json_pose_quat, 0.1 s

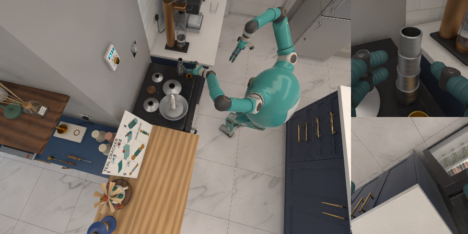R 372 6 1153, 0 0 -100, 0 100 0, 126, tips 0 -75 146, 12 74 147, -12 74 147. L 620 294 1078, 95 2 -32, 2 -100 0, 50, tips 0 34 146, 12 -33 147, -12 -33 147. Base. Camera 114 916 2135, 24 -22 -95, -72 -69 -3
{"right": {"position": [0.372, 0.006, 1.153], "rotation": [0.001, 0.000, 1.000, 0.000], "gripper": 0.126, "thumb": [0.000, -0.075, 0.146], "index": [0.012, 0.074, 0.147], "middle": [-0.012, 0.074, 0.147]}, "left": {"position": [0.620, 0.294, 1.078], "rotation": [0.006, -0.811, -0.011, -0.585], "gripper": 0.050, "thumb": [0.000, 0.034, 0.146], "index": [0.012, -0.033, 0.147], "middle": [-0.012, -0.033, 0.147]}, "base": [0.000, 0.000, 0.000]}

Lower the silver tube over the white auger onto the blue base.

{"right": {"position": [0.372, 0.005, 1.153]}, "left": {"position": [0.642, 0.295, 1.075], "rotation": [0.006, -0.811, -0.010, -0.586], "gripper": 0.045, "thumb": [0.000, 0.031, 0.145], "index": [0.012, -0.031, 0.146], "middle": [-0.012, -0.030, 0.146]}}
